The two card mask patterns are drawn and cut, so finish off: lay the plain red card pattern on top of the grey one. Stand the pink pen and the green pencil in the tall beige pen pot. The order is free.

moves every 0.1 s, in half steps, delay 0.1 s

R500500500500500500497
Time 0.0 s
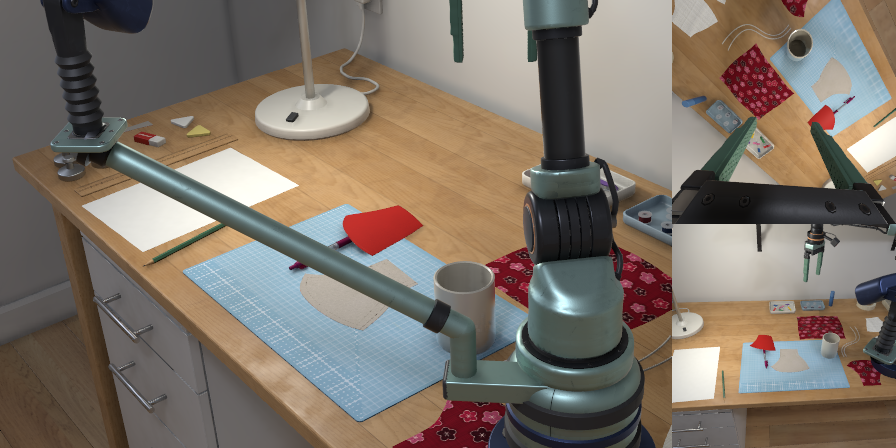C530 R539637581500600501402500519080

R492508502500502500500
R476520505500506500491
R457538510500510500500
R438556515500516500493
R426568517500520500500
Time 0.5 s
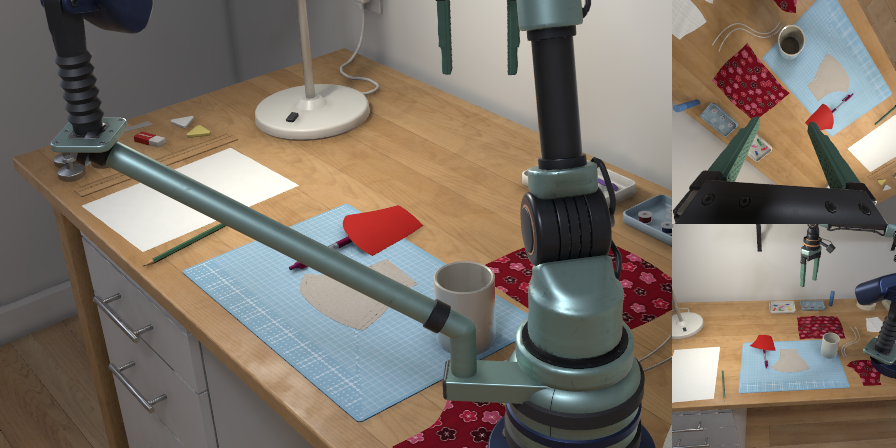C530 R532643583500600501403500524064

R417574519500522500493
R415576520500524500500
R413578519500524500493
R412578521500526500500
R412578521502526501493
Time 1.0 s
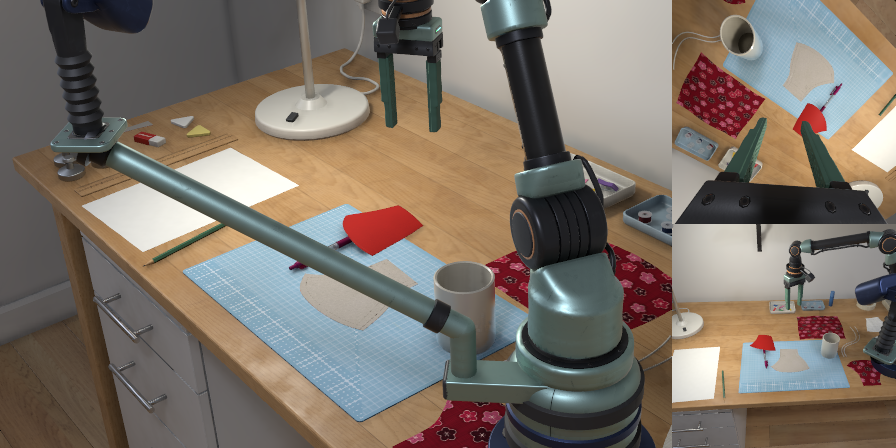C530 R510664588500600500410500544050

R414578522502528501500
R415578520502528501494
R417582519502528501500
R419586520502526501495
R426588520500524500500
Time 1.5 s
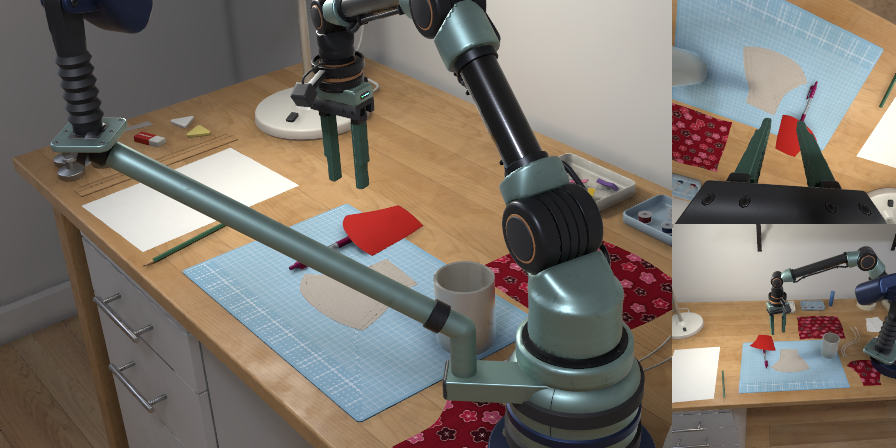C530 R485688595500600500426500567032

R435590516500522500500
R451584513502518501500
R466574511502512501500
R482558508502508501500
R491542504
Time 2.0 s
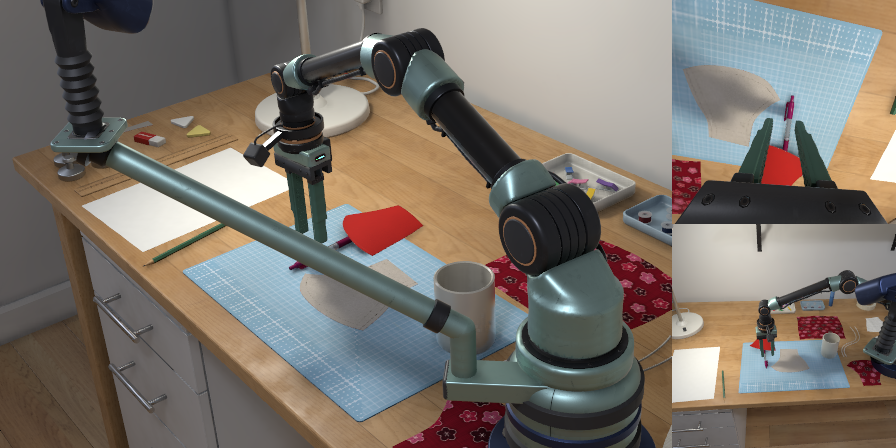C530 R473709598500600499437501578032

R496524502
R500510500
R500502500
hold
hold
R499508502
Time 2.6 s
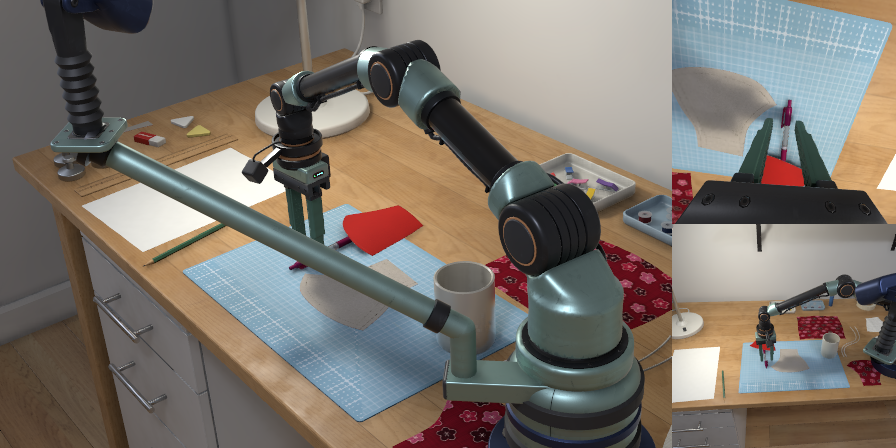C530 R473712598500600500437500578032

R496518502
R497522501
R497520501
R500514500
R500510500
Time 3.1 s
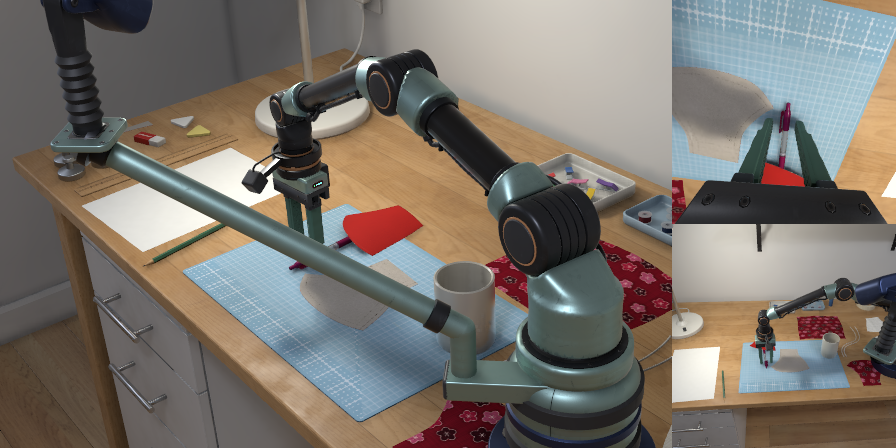C530 R472716598500600500437500578032

R500506500
hold
hold
R500500500500500500468
hold
hold
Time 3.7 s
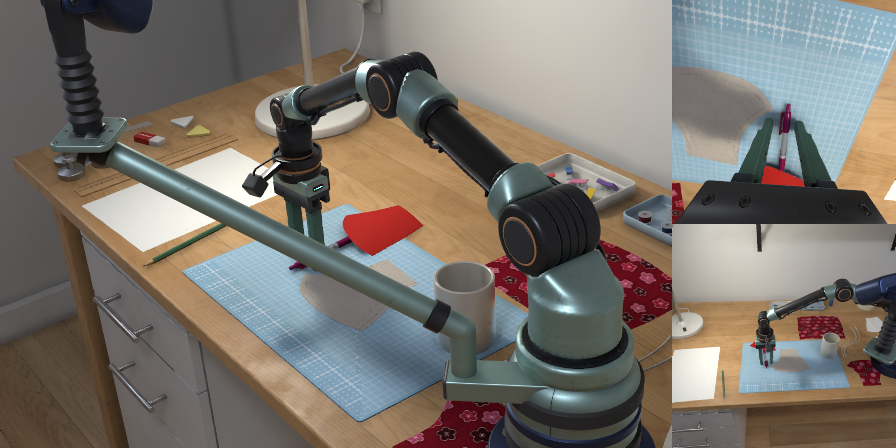C530 R472717598500600500437500578032

hold
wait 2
R486498488
R471492474
R467470460
R477444452498496499500
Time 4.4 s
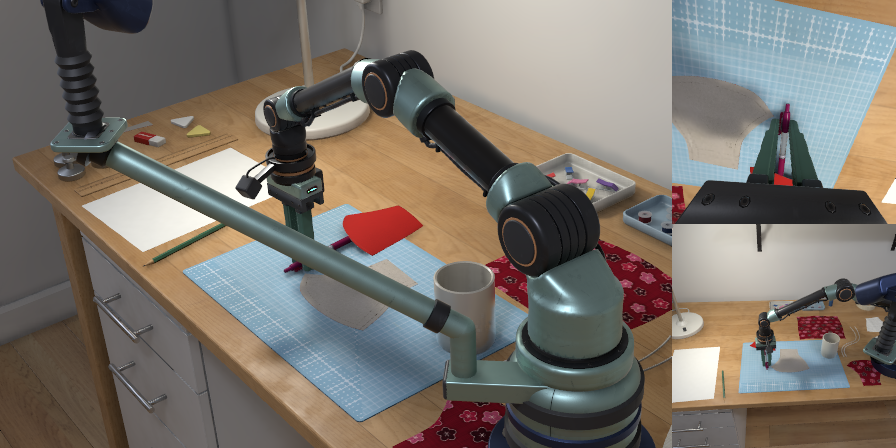C530 R469716596500600500437500578014

R506424446488486493500
R538416441476472486500
R560418440468464484500
R569422440463462483500
R571426441460462486500
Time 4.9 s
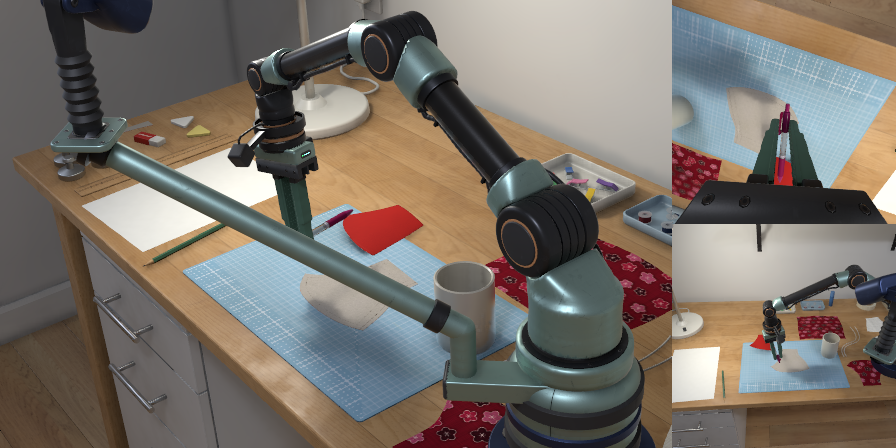C530 R473698581509599487425515564014

R569428440458460489500
R567434439456462493500
R570442439452464495500
R570448439451466497500
R567452439451470502500
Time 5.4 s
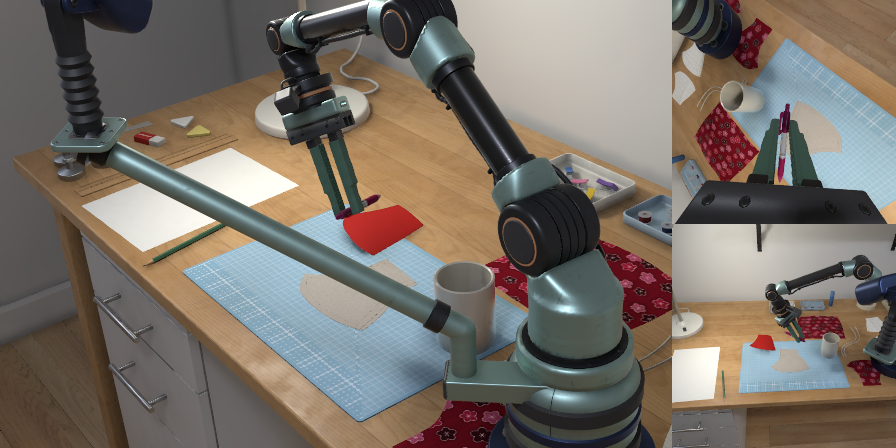C530 R491680565526587458411538524014

R566458441449472505500
R566462441448474509500
R564466440447478511500
R563470442446482513500
R562472444447486516500
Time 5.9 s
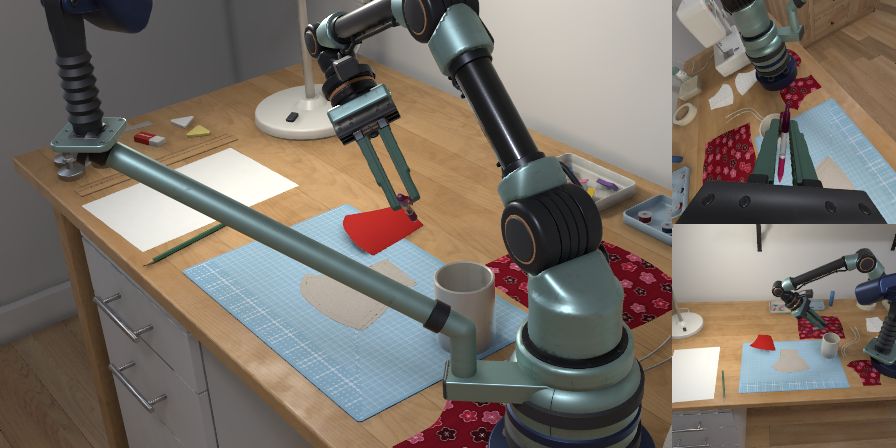C530 R509669548535564431407533484014

R559474446450490519500
R549480455457494519500
R540484463465498517500
R529490473474500513500
R520492481481500510500
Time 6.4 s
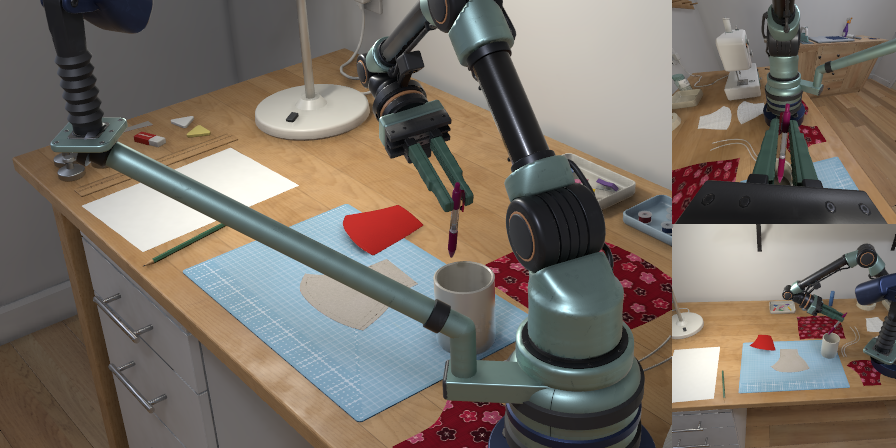C530 R523663535532537413406507468014

R508496491
hold
R500500500
hold
R501504503
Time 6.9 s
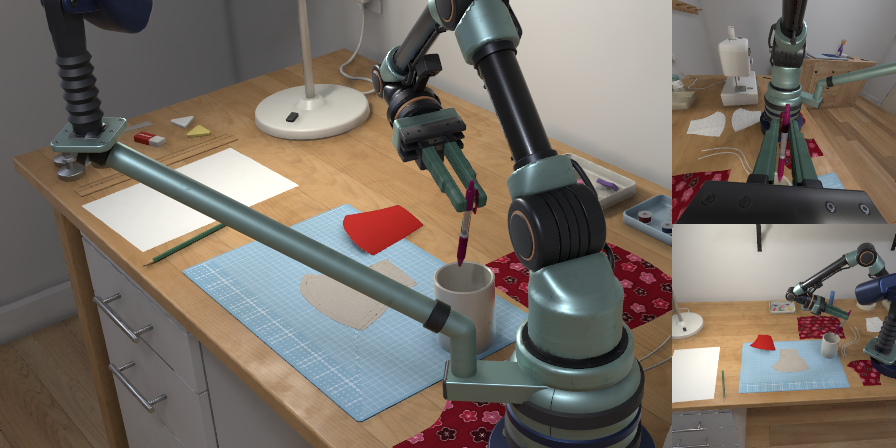C530 R526662533531530410405500468014

R500520504
R498542508
R495564513
R494578518500500500500
R495576516
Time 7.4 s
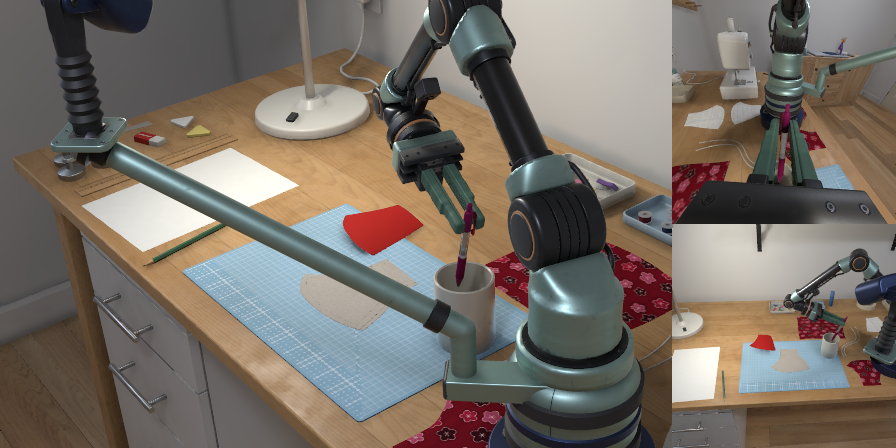C530 R525673535531530410405500468014

R496566514
R496552511
R498542508
R497530505
R498522503
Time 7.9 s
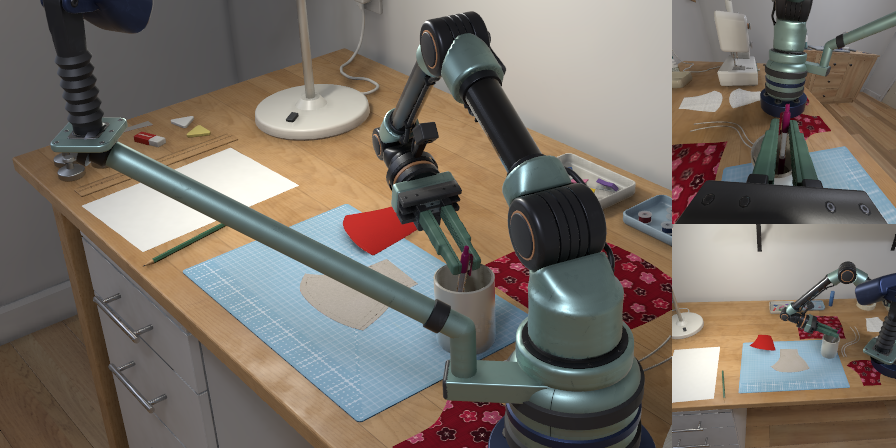C530 R524688538531530410405500468014

R499512502
hold
hold
hold
R500500500500500500514
hold
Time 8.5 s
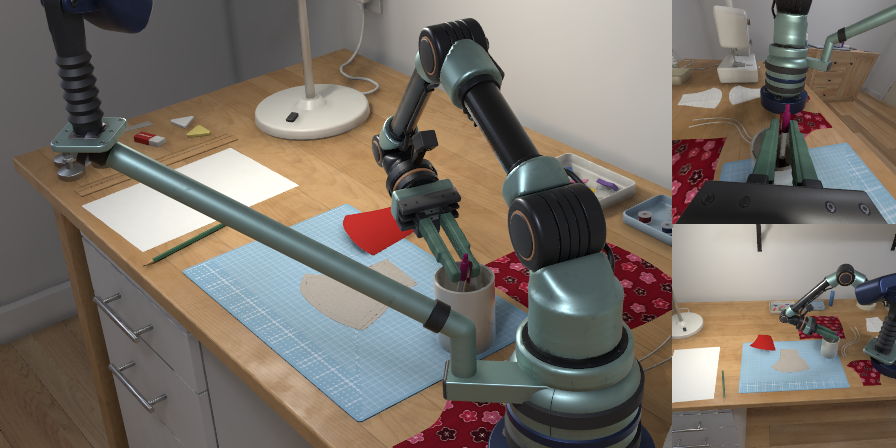C530 R524690539531530410405500468014

hold
hold
hold
hold
R493488519506500501500
R488476541518502501505
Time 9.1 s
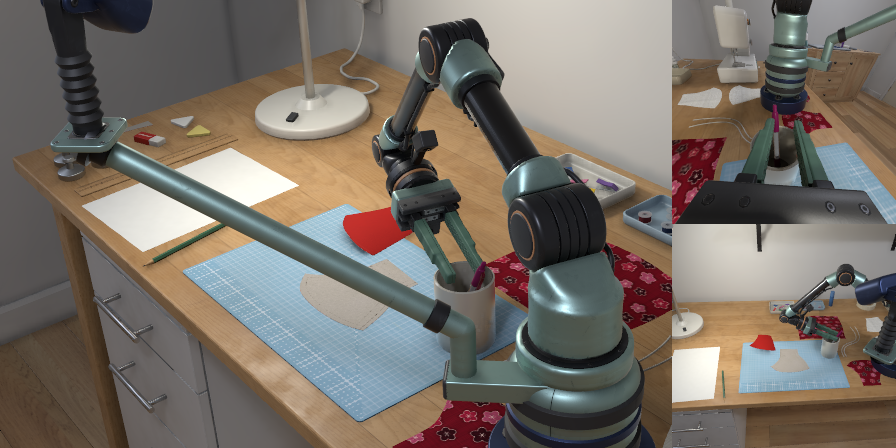C530 R524690539531531410405500468028

R483476566532508497500
R482482584541512493511
R481496588545518487500
R484510588547524483506
R487518587547528483500
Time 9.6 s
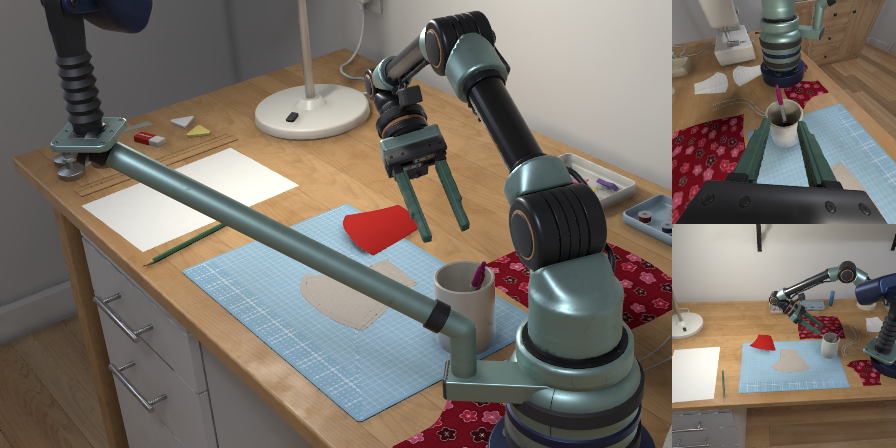C530 R519685559524557422403516481045

R487522587547530483507
R486522584546532485500
R488520585545534487506
R487520587544536488500
R487520587543538490506
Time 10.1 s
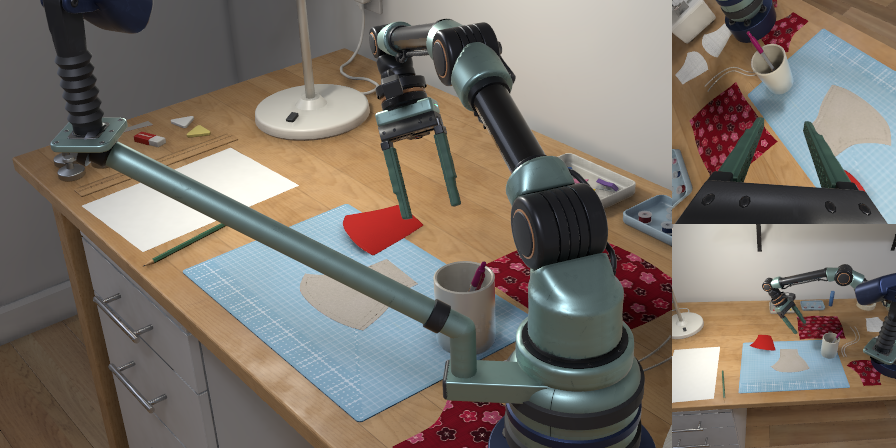C530 R516690582515582445407530520058

R487522587543538493500
R487522590542540494507
R486524591543540497500
R485530590542540499506
R486538589540540502500
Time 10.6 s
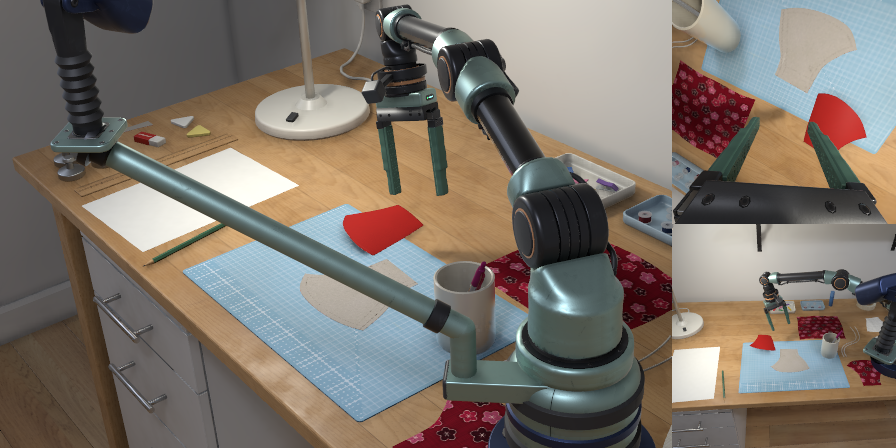C530 R513696606506597477424519561077

R489546584536538505503
R491554568529530505500
R492558551520522505500
R495552529512512503500
R498538515506506501500
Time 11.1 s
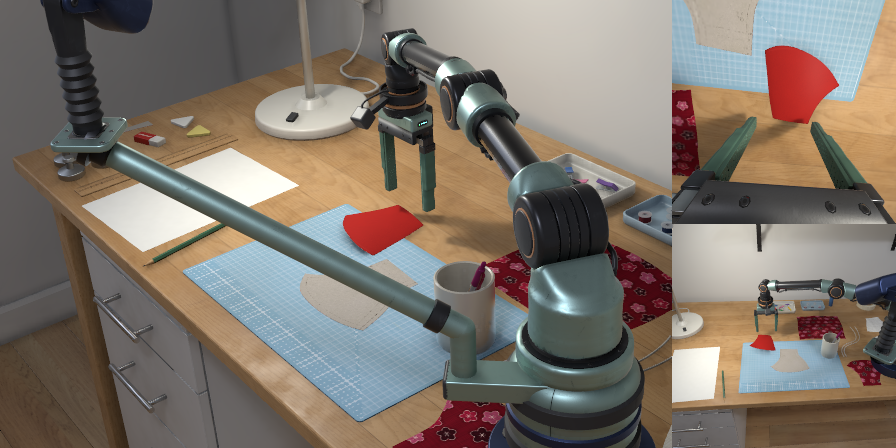C530 R511708624500600501444499583080

R499520506
R499508502
hold
hold
R498508503502498501500
R499518506504498500500
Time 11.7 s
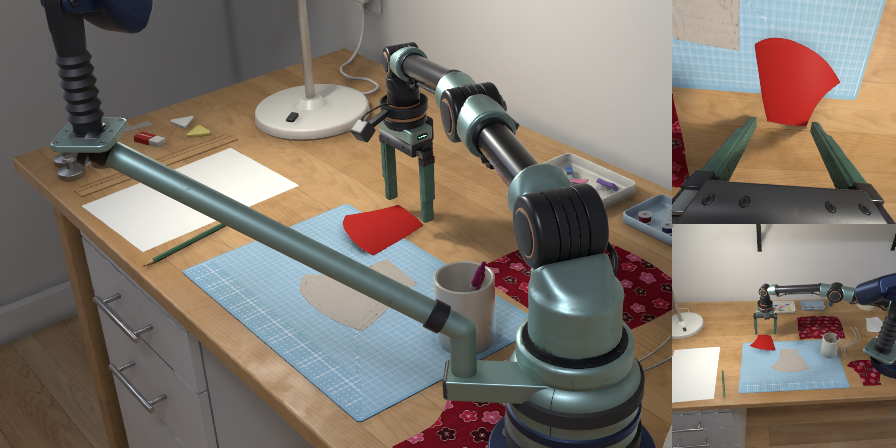C530 R511712625499600503445497583080

R499522506504498500500
R500520504
R499516502
R499512502
hold
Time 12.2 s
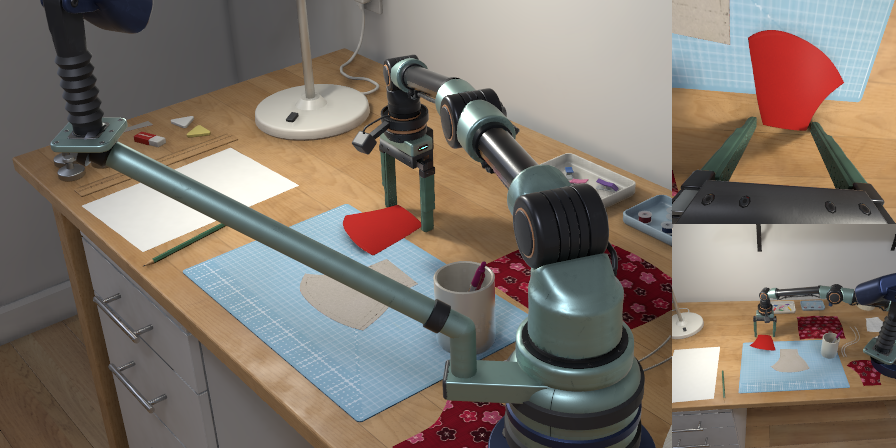C530 R510717626499600506444495583080

hold
R499506502500500500482
hold
hold
hold
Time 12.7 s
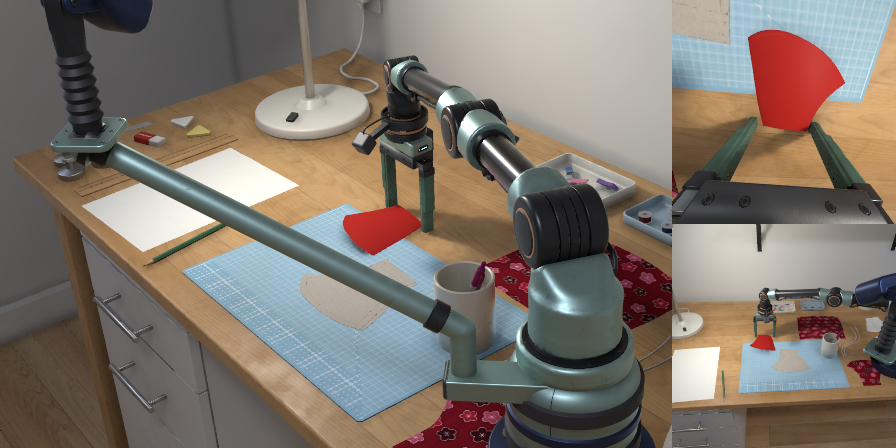C530 R511717626499600504444496583065

R498504503503500502497
hold
hold
R497504505502500501500
hold
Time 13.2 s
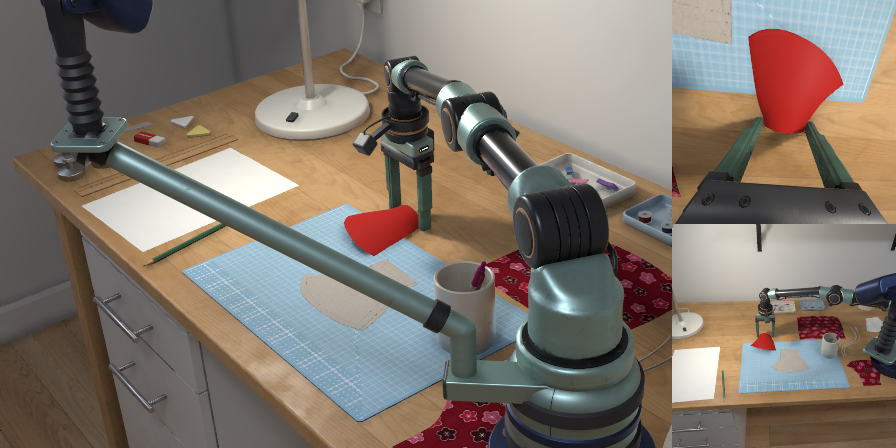C530 R511717625499600505444496583062

hold
hold
R497490505
R497472505
R498444503
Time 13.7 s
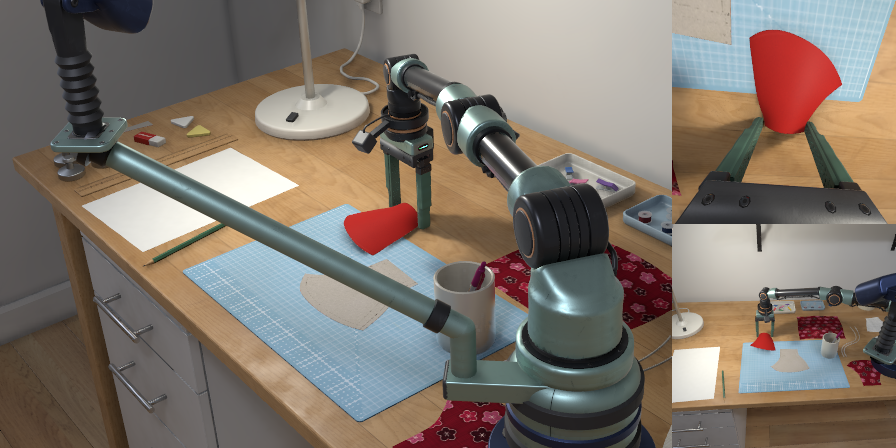C530 R510716626499600505444495583061

R499442502
hold
R501494498
R500500500
hold
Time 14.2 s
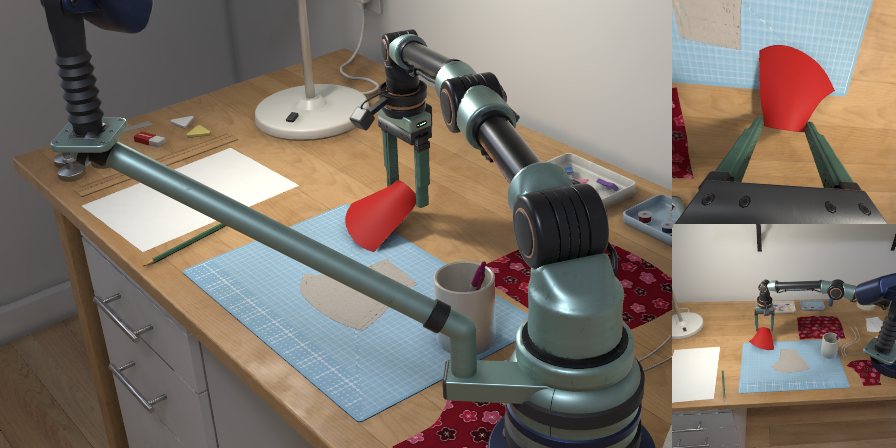C530 R510707626499600505444495583061

hold
R500486500
R499470497
R494458483498498499500
R487454467
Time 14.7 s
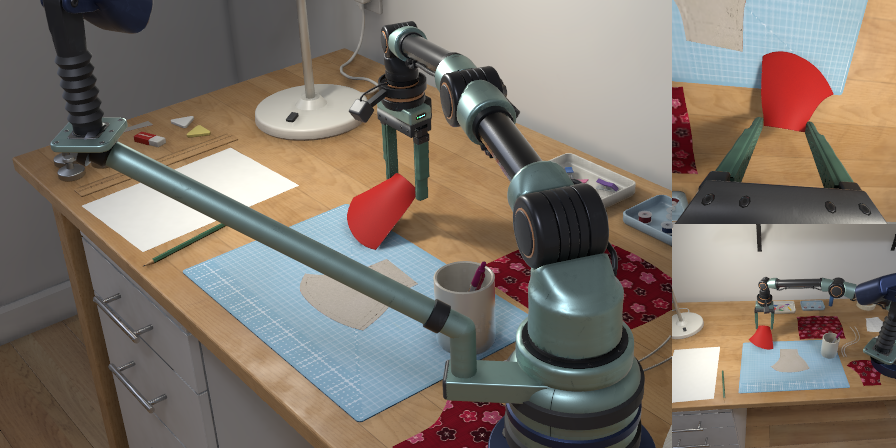C530 R510702625499600505443495582061

R482462451496498500500
R476478433494496499500
R473492420494496499500
R470498411494494499500
R468502403492492498500
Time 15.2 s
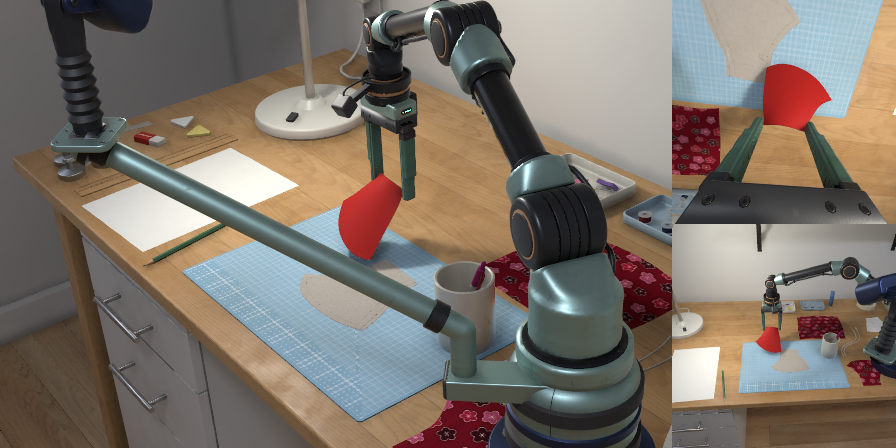C530 R503696607500600501440499580061

R467504400490492497500
R469504406490492497500
R472504417493492496500
R478502430495494497500
R485502450495494497500
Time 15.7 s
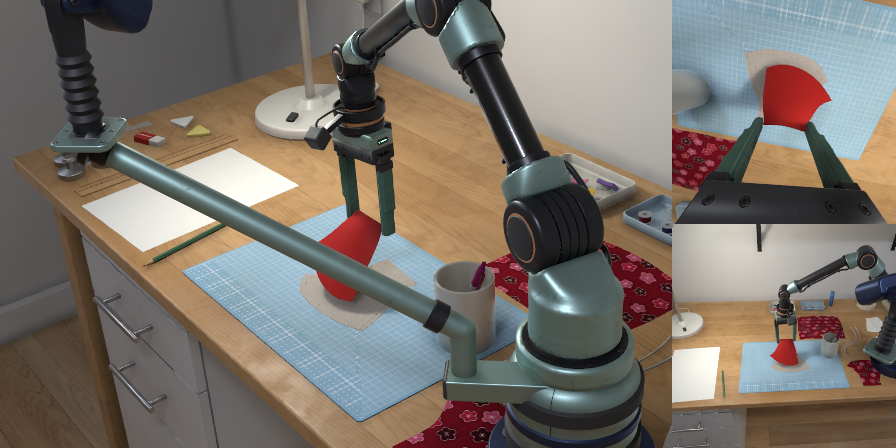C530 R494697583502600496435505576061

R491502472
R497500489
hold
hold
hold
R509514508
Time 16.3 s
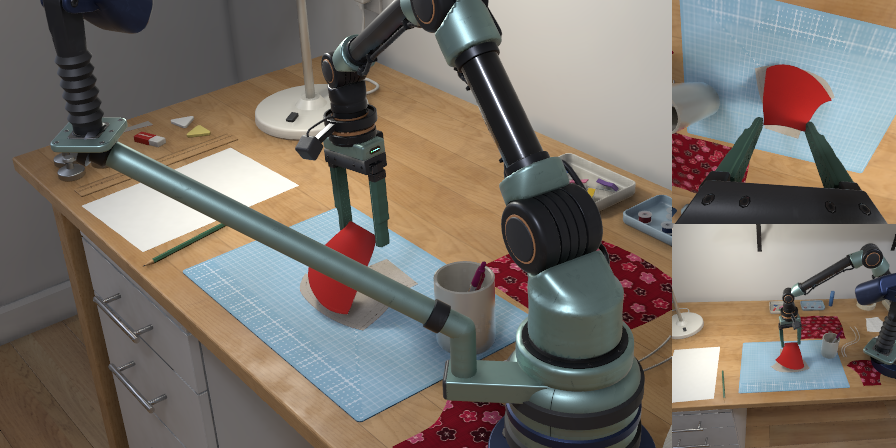C530 R493697579503600494434506575061

R519530515
R525546521503500502500
R524556523507500504500
R518560517509500505500
R513554510511500504500
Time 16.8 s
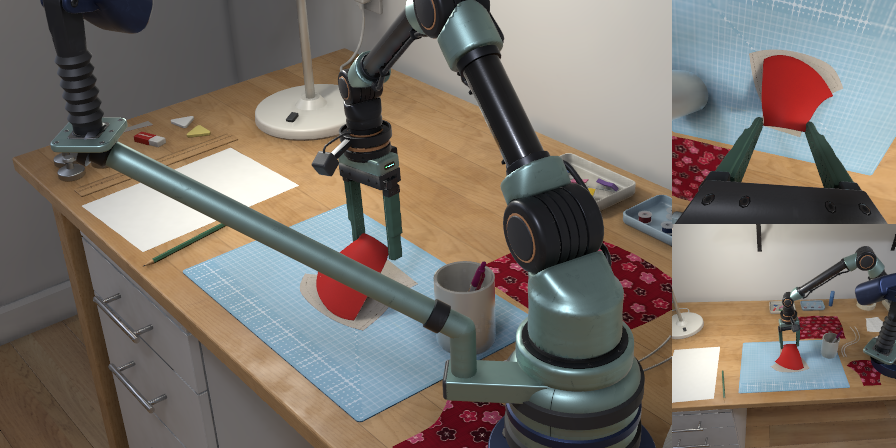C530 R498706584502600496434504575061

R506540506511500504500
R503526502508500502500
R502512501503500502500
hold
hold
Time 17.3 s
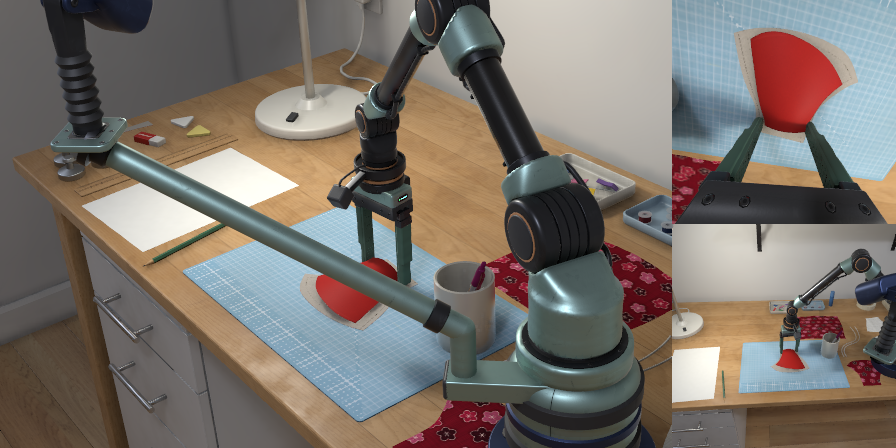C530 R500716585498600504434496575061

R500500500500500500517
hold
hold
hold
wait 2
R495478501502502501500
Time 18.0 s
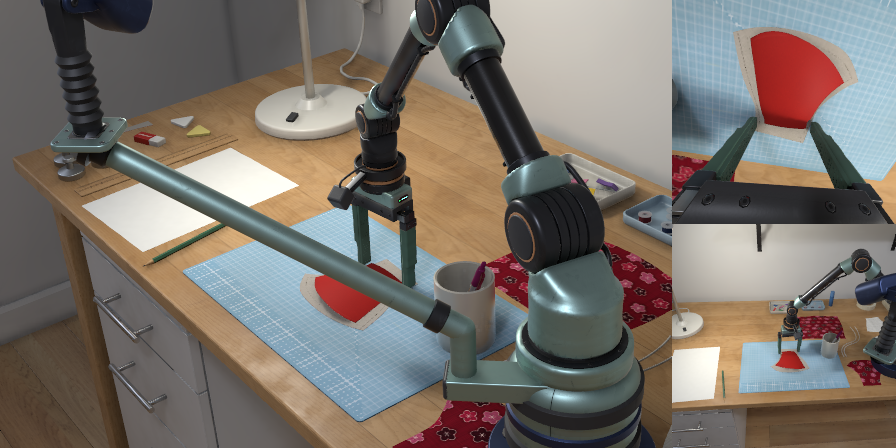C530 R500716585498600504434496575078

R481456505505508503488
R451454513512522507500
R422466520517536514476
R404478526519546520500
R399488527518548524490
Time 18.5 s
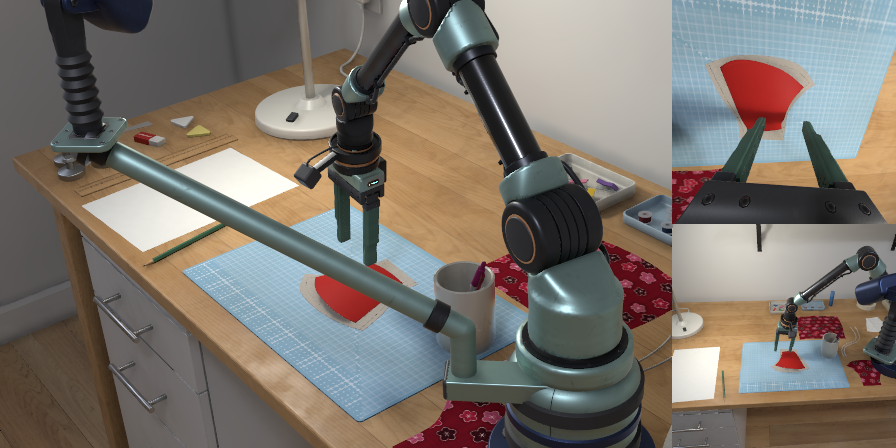C530 R487707589493599515450484585054

R399494527516548528500
R399494527514548531489
R398494524511546534500
R399492523507546536490
R401494524506544538500
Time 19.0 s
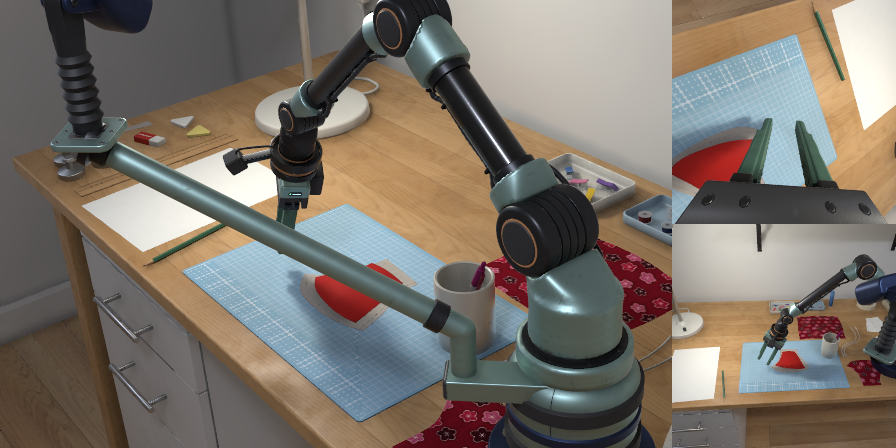C530 R458704597475590535504465594023

R401494524503544539490
R402498526499542541500
R401502528498540543494
R399510532498536543500
R400518537496532539495
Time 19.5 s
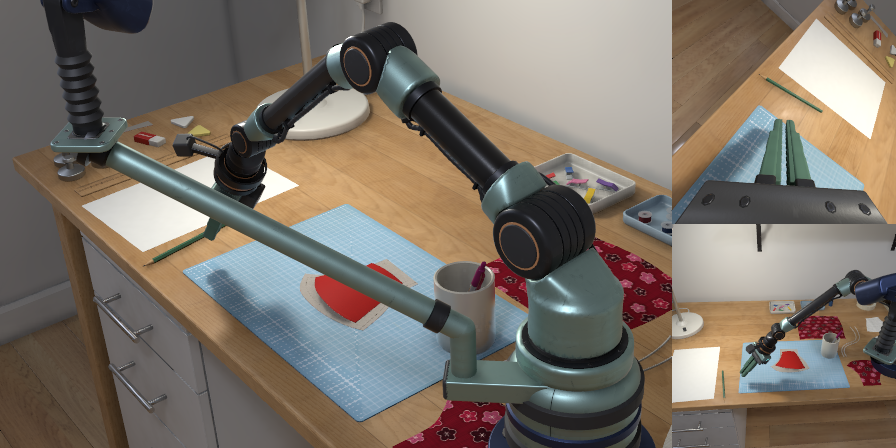C530 R434704604460579546546474585004

R415526536495524532500
R434530534496516523500
R457528526499508513500
R476524518
R487514511501500503500
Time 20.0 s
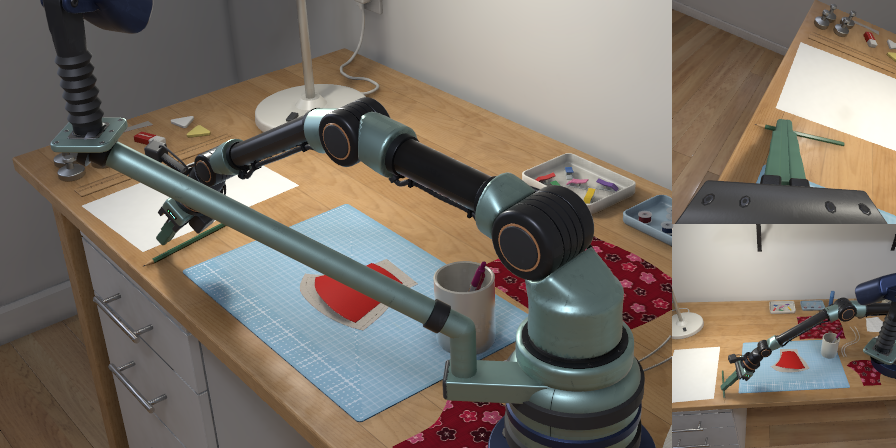C530 R417711613452571551564488576000

hold
R500500500500500500500
hold
hold
R510506515500502500500
R520510530502506501500
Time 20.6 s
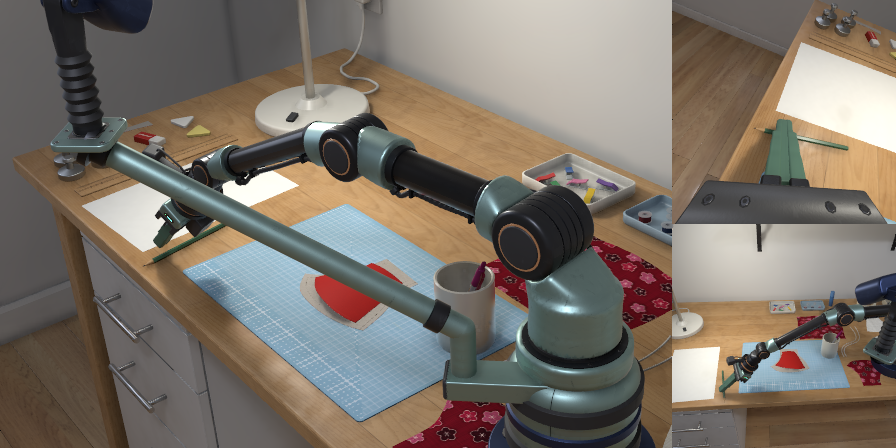C530 R416712614452571551564489576000

R522514534502506501500
R518514529500506500500
R515514513496504495500
R516514496490502490500
R524508475480500482500
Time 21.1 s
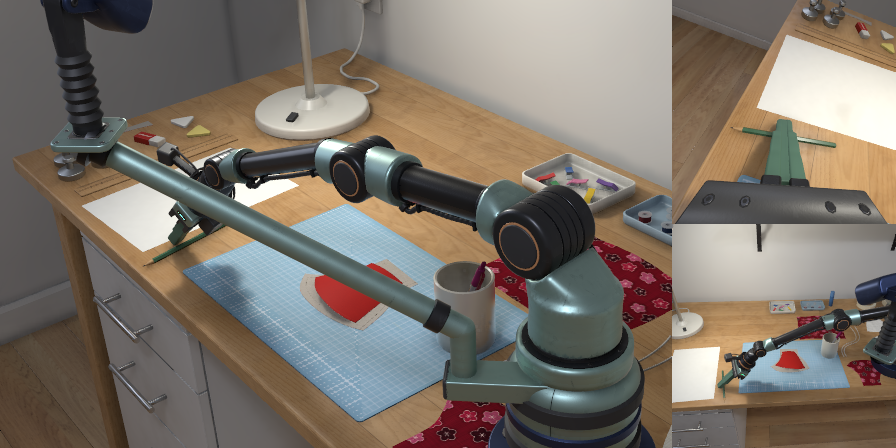C530 R421715620455573552567489573000

R533506459473500475500
R532504456474500478500
R526504462480500482500
R521502468485498487500
R517502475488498489500
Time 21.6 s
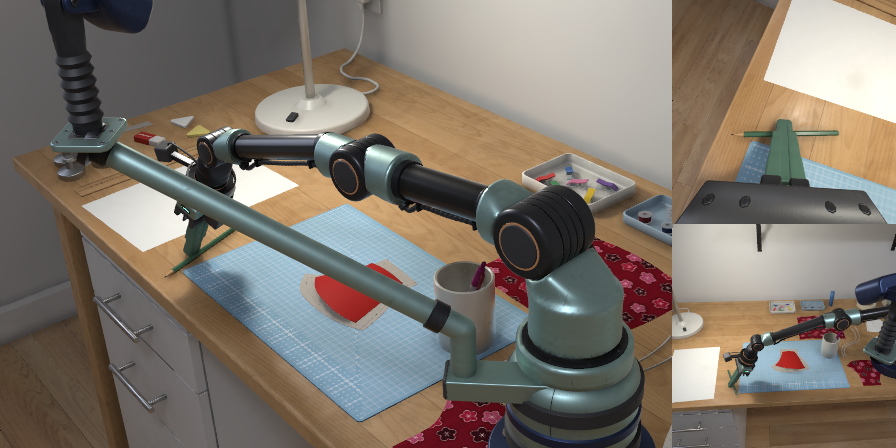C530 R427716612468587537565492575000

R513500482491500492500
R510498487492500493500
R512500484491500492500
R514504480491500492500
R515506478491498492500
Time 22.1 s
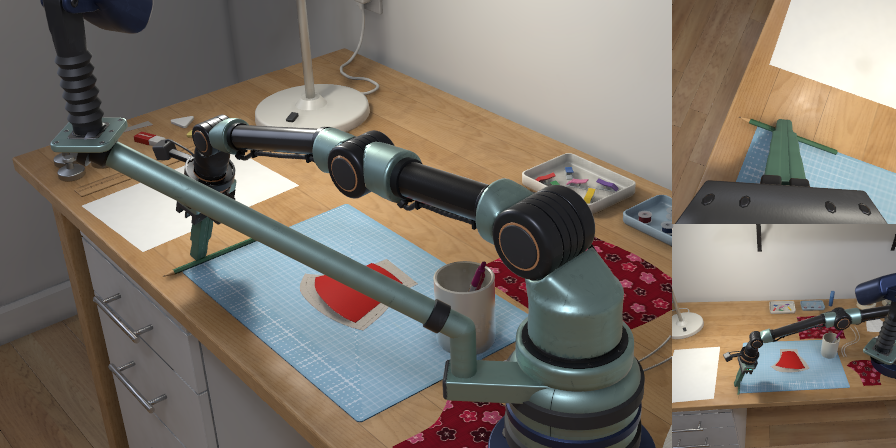C530 R431715606475593528565494576000

R514506480491498492500
R508506486
hold
R501504498498500499500
hold
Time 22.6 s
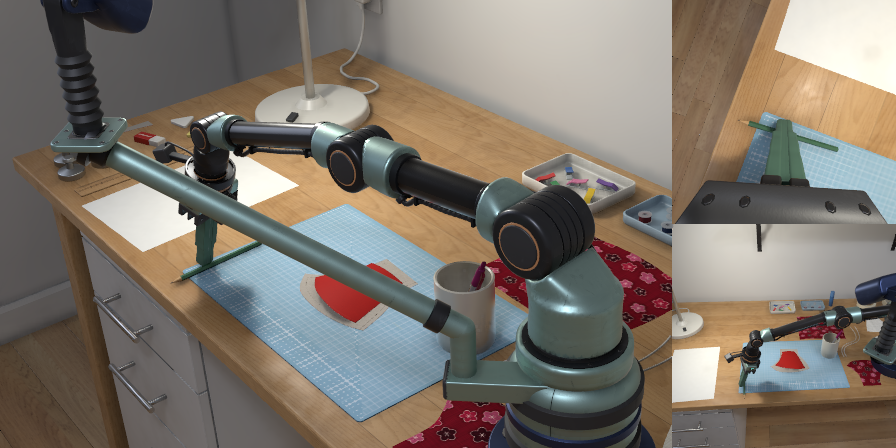C530 R433716603479595524564495577000

hold
hold
hold
hold
hold
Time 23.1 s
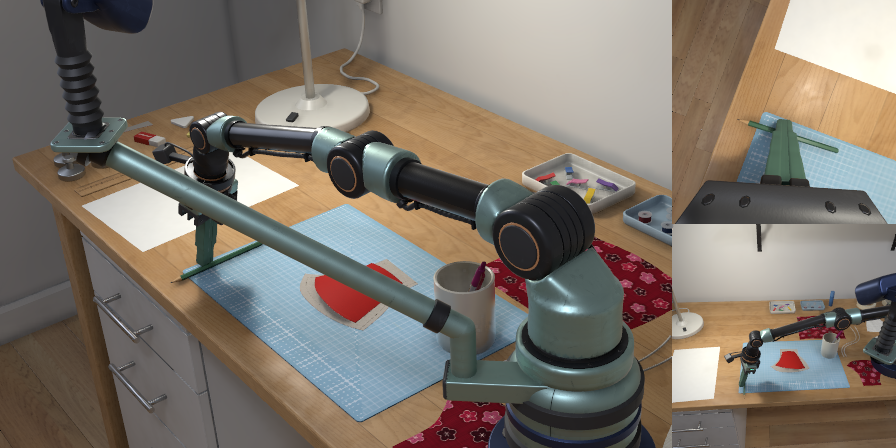C530 R433716603479595523564495577000

hold
hold
hold
hold
hold
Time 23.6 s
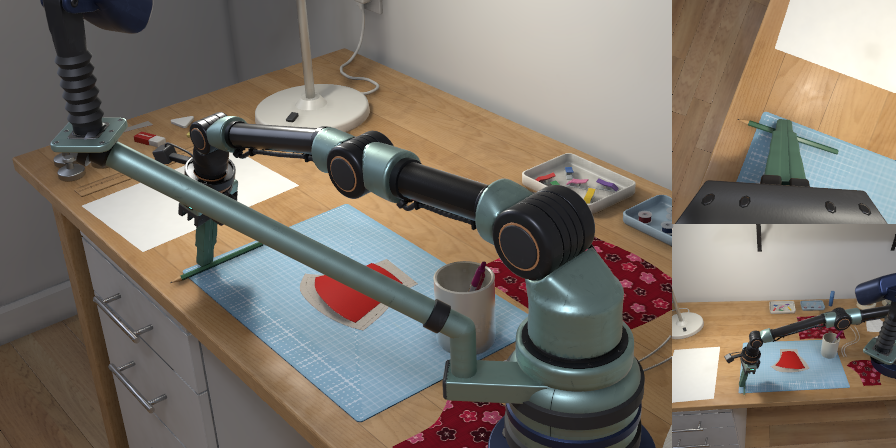C530 R433716603479595523564495577000

hold
hold
hold
hold
R500498500
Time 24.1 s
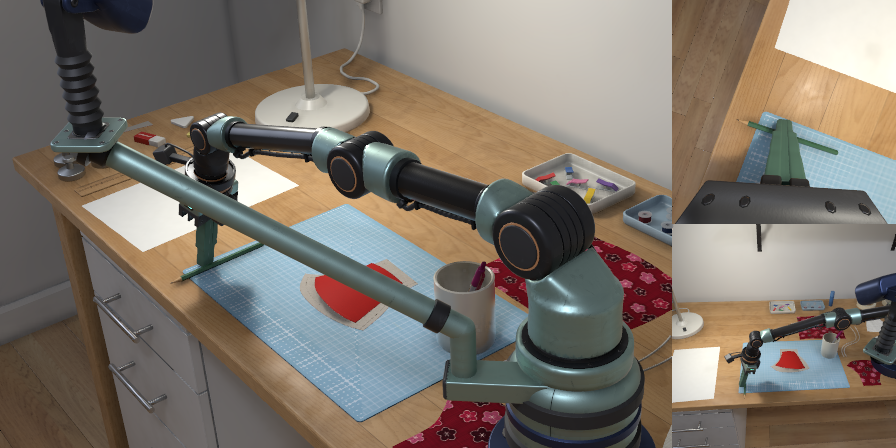C530 R433716603479595523564495577000

hold
hold
R491500495502498501500
R482500487502496501500
R478498485502496501500
R482500483500496500500
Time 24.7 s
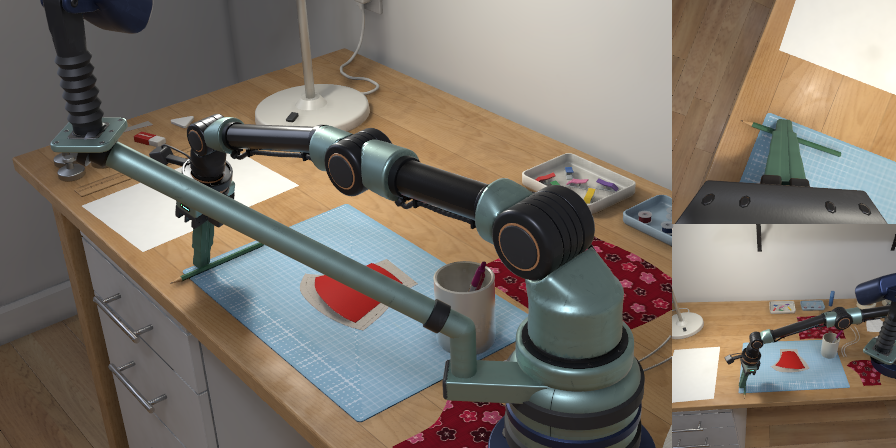C530 R431716602479595523563495578000

R491500476498492496500
R505500468492490491500
R522502462487490483500
R533504459483488481500
R534502464485488482500
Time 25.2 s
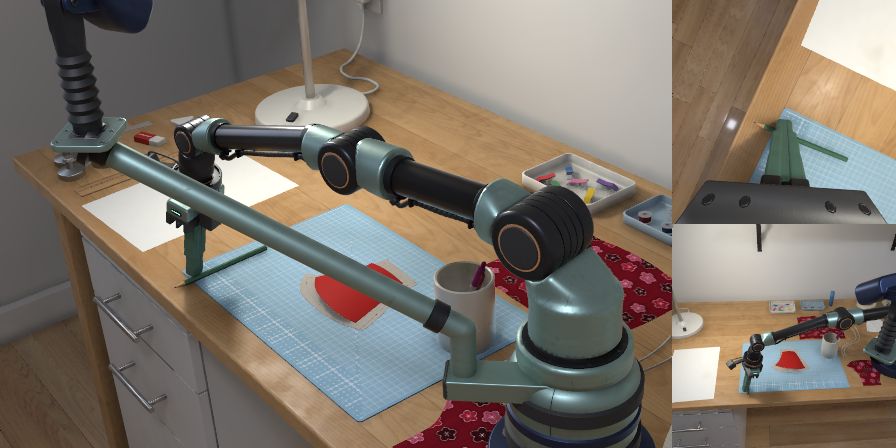C530 R431716594485597516556495583000

R529496473487490486510
R518484485493492492506
R507476495498490496506
R501482498499478497500
R501492498500466496500
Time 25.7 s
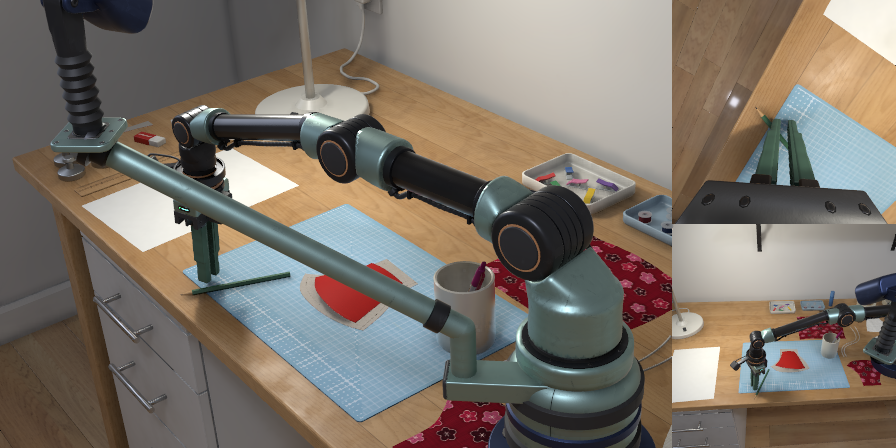C530 R436713589492599508548497588010

R502498497502454497500
R503502495503446495507
R501500494503442495500
R501500494501442494506
R503500495501444494500
